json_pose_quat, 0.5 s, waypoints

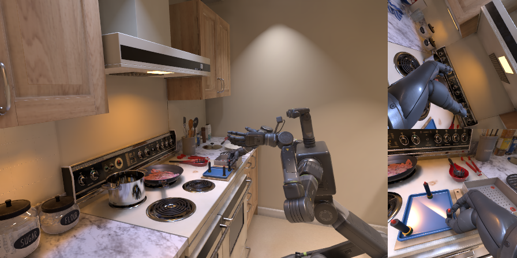R 541 19 61, 30 50 -81, 87 -50 1, 2, tips 16 34 124, 16 58 125, 7 45 62, -10 43 56, -22 42 51. L 394 372 355, 83 -53 17, -55 -83 11, 96, tips 15 12 123, 21 -106 124, 4 -106 125, -13 -107 122, -28 -104 102. Base. Camera 117 1536 567, 40 -90 -16, -91 -40 -4
{"right": {"position": [0.541, 0.019, 0.061], "rotation": [0.150, -0.823, -0.476, -0.270], "gripper": 0.002, "thumb": [0.016, 0.034, 0.124], "index": [0.016, 0.058, 0.125], "middle": [0.007, 0.045, 0.062], "ring": [-0.010, 0.043, 0.056], "little": [-0.022, 0.042, 0.051]}, "left": {"position": [0.394, 0.372, 0.355], "rotation": [0.254, 0.626, -0.144, 0.723], "gripper": 0.096, "thumb": [0.015, 0.012, 0.123], "index": [0.021, -0.106, 0.124], "middle": [0.004, -0.106, 0.125], "ring": [-0.013, -0.107, 0.122], "little": [-0.028, -0.104, 0.102]}, "base": [0.000, 0.000, 0.000]}

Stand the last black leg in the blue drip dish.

{"right": {"position": [0.542, 0.020, 0.058], "rotation": [0.150, -0.824, -0.476, -0.268], "gripper": 0.066, "thumb": [0.014, -0.006, 0.125], "index": [0.019, 0.097, 0.127], "middle": [0.003, 0.093, 0.125], "ring": [-0.013, 0.076, 0.122], "little": [-0.021, 0.048, 0.099]}, "left": {"position": [0.395, 0.372, 0.355], "rotation": [0.254, 0.626, -0.145, 0.723]}}
